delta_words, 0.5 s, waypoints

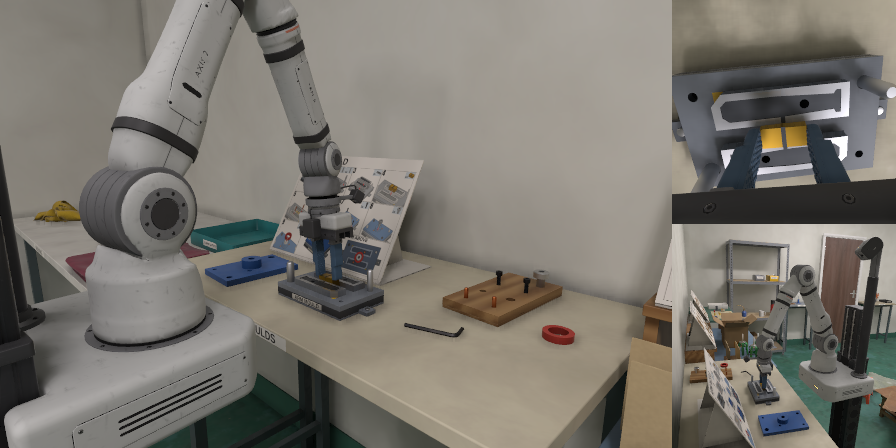R -20 287 873, 5 100 -5, 68 -7 -73, 39. Camera 344, 0 21 98, 100 2 0

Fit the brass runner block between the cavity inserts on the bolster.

R down 6 tipaway 3 tipleft 2 close 10
